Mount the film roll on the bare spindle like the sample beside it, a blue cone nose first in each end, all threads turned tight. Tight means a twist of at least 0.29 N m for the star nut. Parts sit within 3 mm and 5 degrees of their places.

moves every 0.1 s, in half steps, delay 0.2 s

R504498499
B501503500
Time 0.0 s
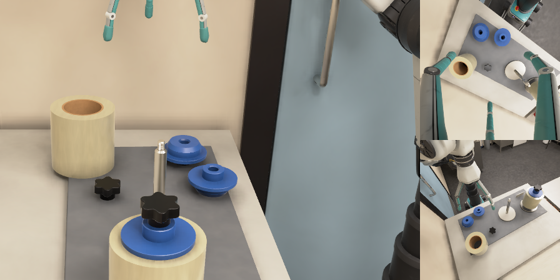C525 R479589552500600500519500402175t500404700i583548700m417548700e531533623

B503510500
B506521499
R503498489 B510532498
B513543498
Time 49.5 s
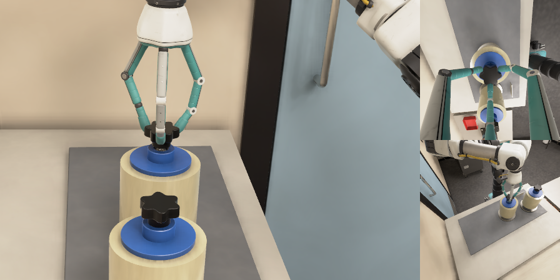C525 R488615499501600499583499444043t500473699i525514699m475515699e537541574

R506500498500630500500
R506500498498606501500
R503500497498572501500
R503500497500546500500
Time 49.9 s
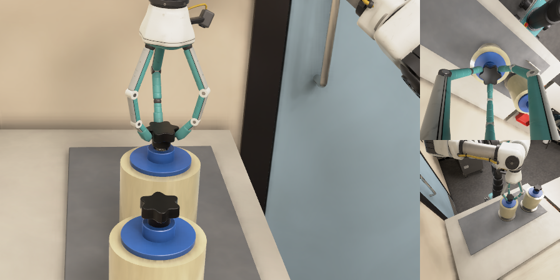C525 R488615500499600499520499402043t500473699i524515699m475515699e537541575

R503500497500524500500
hold
Rm535481485
hold
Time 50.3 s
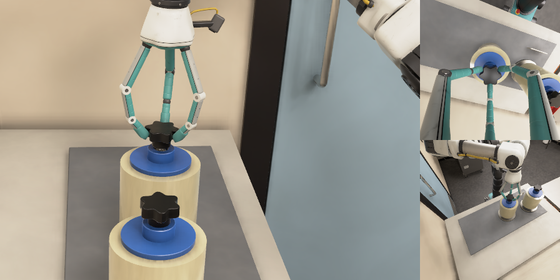C525 R488615500499600499494499400043t500473699i524515699m475515699e538541575

hold
R503500497500496500500t500512497i482491495m518490495
R503500497500492500500t500501500i500500501m500500501
R503500497500484500500t500499500i501500500m499500500
R501500497501474502500t500499500i501501500m499501500
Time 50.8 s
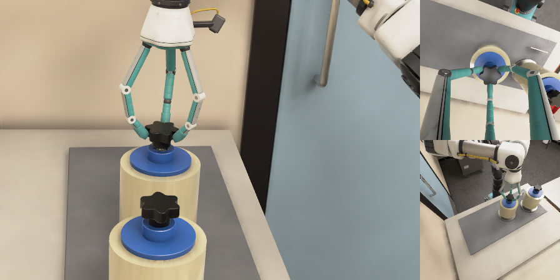C525 R488615500499600499493498400044t500473699i525515699m474515699e538541575

R501500497501452502500t500499500i501501500m499501500
R501498497501430502500t500498500i502501500m499502500
R503498497503398501500t500491500i507503500m494504500
R503496497503372501500t500490500i507503500e491520505
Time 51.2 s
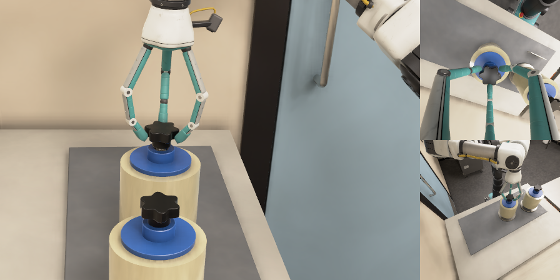C525 R488615499499600499510499400049t500470699i527516699m472516700e537542575

R503498497503352501500t500494500i504502500m497502500
R503496497503344501500
R503498497503340501500t500501500
R501498497503338501500e489526504
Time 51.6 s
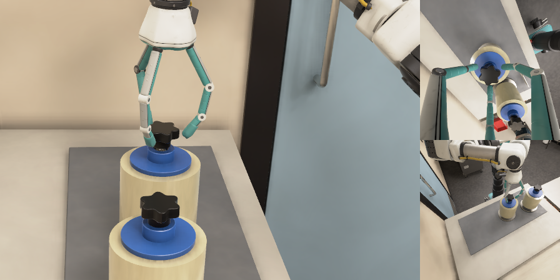C525 R488615499499600499570500429064t500461699i533519699m467519699e536544576

R501498497503338501500
R503496497502338499500
R503498497502340499500e491522503
R501498497502340499500
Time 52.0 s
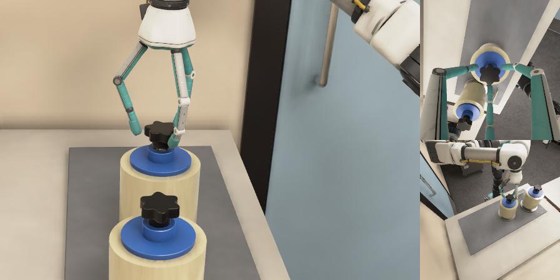C525 R488615499500600499600501508064t500461699i533519699m467519699e534548576

R503498497502340499500
R503496497500338500500e493522504
R504498499500338500500
R502496499500338500500
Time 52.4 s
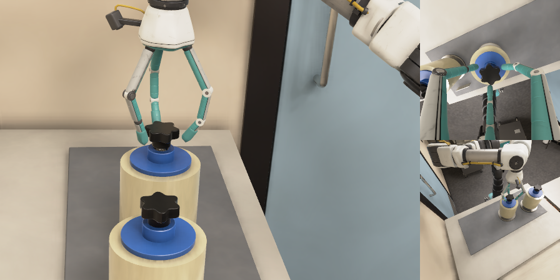C525 R488615499500600500558500581064t500461699i533519699m467519699e532552576

R504496499500338500500e496520506
R501496497500340500500
R501498497500340500500
R501498497500340500500e496520506
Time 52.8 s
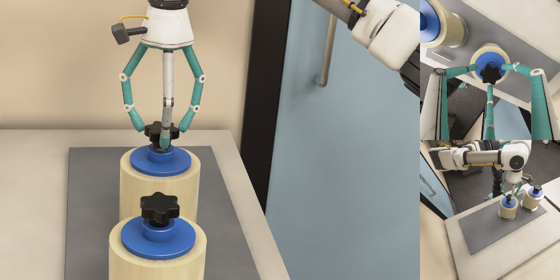C525 R488615499500600500485500599064t500461699i533519699m467519699e530555576

R501498497500338500500
R504496499500338500500
R504496499500338500500e497516503
R504498499500344500500
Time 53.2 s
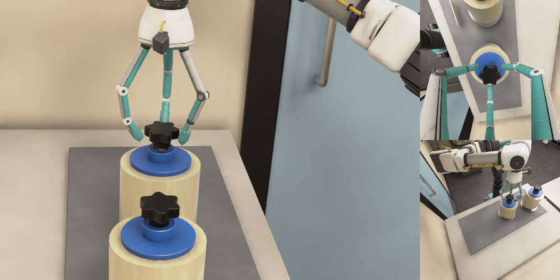C525 R488615499500600500410500543064t500461699i533519699m467519699e529557576

R501498497500364500500
R503498497500392500500
R504498499500432500500
hold
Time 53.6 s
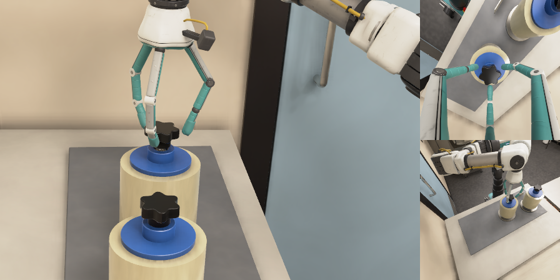C525 R488615499500600500407500464064t500461699i533519699m467519699e528560576

hold
hold
R501498497
hold
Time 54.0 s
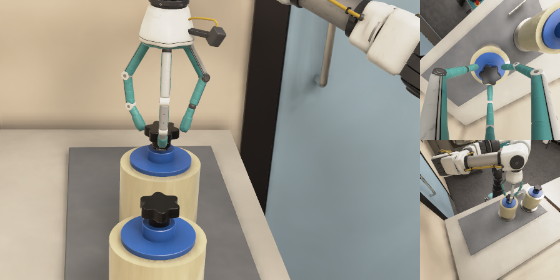C525 R488615499500600500417500444064t500461699i533519699m467519699e528561576

Rt500504500i496498500m504497500
R503498497500504500500
R503498497500508500500t500504500i496498500m504497500
R503498497500510500500t500504500i496498500m504498500
R502498499500514500500t500504500i496498500m504498500
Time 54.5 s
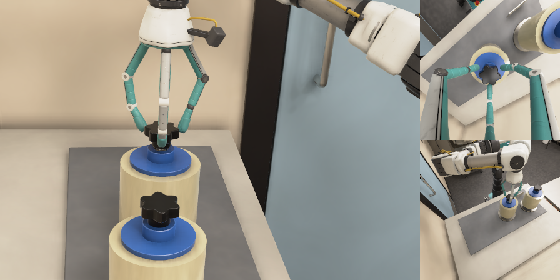C525 R488615499500600500417500445056t500465699i530517699m470517700e528561576

R502498499500520500500t500504500i496498500m505498500
R502498499500536500500t500504500i497497500m500500499
R503498497500556500500t500504500i501500500e505492503
R503498497500586500500t500505499i493496498m508494498
